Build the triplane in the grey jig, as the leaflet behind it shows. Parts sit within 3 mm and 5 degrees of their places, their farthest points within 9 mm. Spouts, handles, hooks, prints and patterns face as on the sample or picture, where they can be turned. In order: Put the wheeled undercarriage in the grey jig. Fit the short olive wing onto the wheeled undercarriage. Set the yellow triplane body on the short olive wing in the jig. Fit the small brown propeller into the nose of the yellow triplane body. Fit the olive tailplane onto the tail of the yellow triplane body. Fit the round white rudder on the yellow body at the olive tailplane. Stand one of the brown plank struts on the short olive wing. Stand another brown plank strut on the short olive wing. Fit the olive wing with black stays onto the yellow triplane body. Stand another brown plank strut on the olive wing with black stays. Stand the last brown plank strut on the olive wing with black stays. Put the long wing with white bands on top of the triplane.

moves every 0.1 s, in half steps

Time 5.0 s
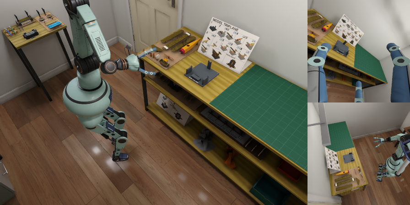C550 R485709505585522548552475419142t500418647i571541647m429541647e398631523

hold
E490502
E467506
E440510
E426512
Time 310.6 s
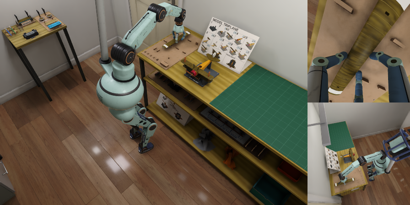C550 R538794677498600503568504427060t500460647i532519647m468519646e495695610

R502484496500498500500
R504468488500496500500
R506452471499488502500
R510442451497480501500
R515438433497474501500
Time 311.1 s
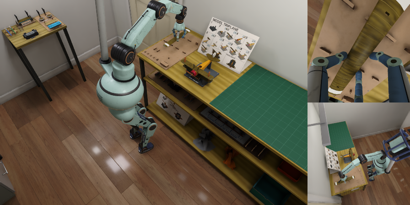C550 R540785671497600503574504433060t500460647i532519647m468519646e495686606

R520440420496468503500
R522444410496464503500
R521450409496462503500
R522454407498462504500
R522460406498464504500
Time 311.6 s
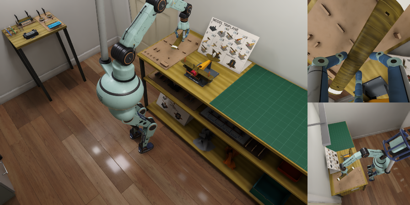C550 R545770648496600500592504461060t500460647i532519647m468519646e495668592

R525462405498462504500
R523464404498462504500
R523466404499462502500
R523468404499462502500
R523470404501464503500
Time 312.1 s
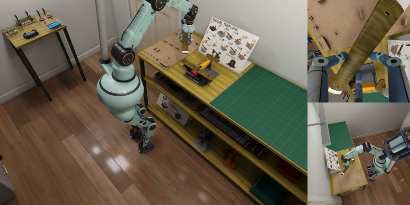C550 R552761622495600498600505495060t500460647i532519647m468519646e494657577

R524472402501462503500
R523474401502462501500
R522476403502462501500
R523480404502462501500
R525484400500462500500
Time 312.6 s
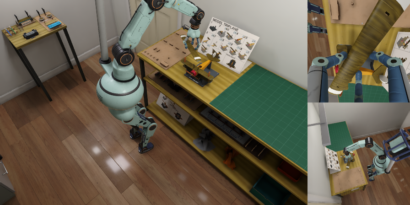C550 R559754595495600498595505531060t500460647i532519647m468519646e492650564

R523486399501464498500
R523490401501464498500
R522498403501464498500
R521510409501466498500
R518522428501472498500
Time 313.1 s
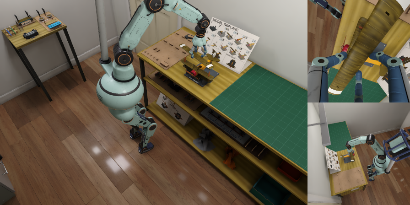C550 R565753568498600499580503560060t500460647i532519647m468519646e493647554

R513532450498480499500
R507536474498490499500
R503530490
R500516500
hold
